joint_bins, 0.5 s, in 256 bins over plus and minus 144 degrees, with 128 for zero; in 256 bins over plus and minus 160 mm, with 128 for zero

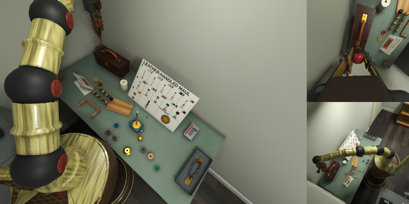R joints -13 51 14 33 0 82 108, 828 180 305, 0 0 -100, -100 9 0, 31. Torso joints 237. Base. Camera 54 -276 886, 50 0 -87, 20 -97 12

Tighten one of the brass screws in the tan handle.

128 129 127 128 128 129 75 41 128 128 128 128
